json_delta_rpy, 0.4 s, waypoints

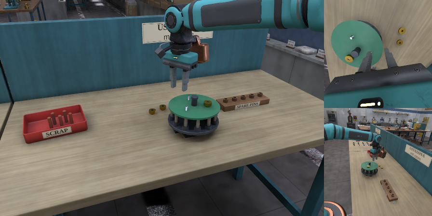R 667 -127 945, 0 0 -100, 100 -2 0, 37. Base. Camera 225 545 1294, 53 -70 -48, -79 -61 0

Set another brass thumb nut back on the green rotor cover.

{"arm": {"position": {"x": 96.4, "y": 11.9, "z": -54.9}, "rotation": {"roll": -0.1, "pitch": -0.3, "yaw": 59.5}}, "base": {"forward": -0.1, "left": 0.0, "turn_left": 0.0}}
